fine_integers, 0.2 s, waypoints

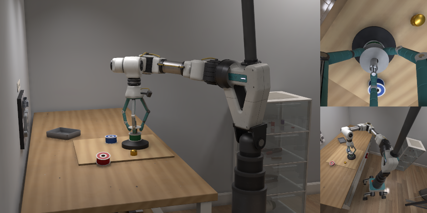R 461 -267 88, -1 0 -100, 100 -8 -1, 42, tips 0 -26 199, 24 14 200, -25 15 199. Base. Camera 1322 1380 538, -51 -84 -18, -86 52 -1
46118,-26664,8756,-23081,-21260,62,4243,0,-2644,19937,2355,1350,19965,-2512,1500,19918,0,0,0

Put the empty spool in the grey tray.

46123,-26660,8770,-23112,-21234,45,3308,0,-2144,19937,1855,1050,19965,-2112,1200,19918,-5,-3,0
